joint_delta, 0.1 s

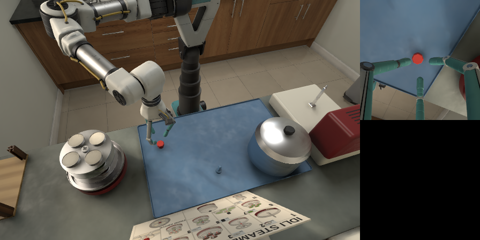R joints 118 67 -124 98 -82 79 -53, 494 -361 92, 0 -1 -100, -15 -99 1, 43, tips 0 -28 200, 24 14 199, -24 14 199. Torso joints 343. Base. Camera 922 -424 734, -58 21 -79, 36 93 -1

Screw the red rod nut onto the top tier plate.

R466501511506488477468501t500500500i500500500m500500500 B500500500
